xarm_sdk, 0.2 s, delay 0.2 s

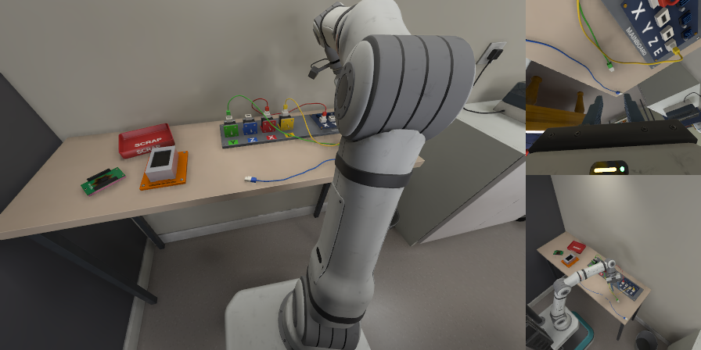R 486 -246 144, -23 -52 -82, 81 -57 14, 38. Base. Head -10 45. Camera 4 135 400, 70 -13 -71, -18 -98 0
arm.set_servo_cartesian([486.4, -245.6, 144.5, 170.6, 33.5, 49.9])
arm.set_gripper_position(294)
base.move(0.0, 0.0, 0.0)
head.move(-10.5, 45.0)

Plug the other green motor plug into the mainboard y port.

arm.set_servo_cartesian([477.3, -281.1, 76.7, 177.7, 47.3, 62.2])
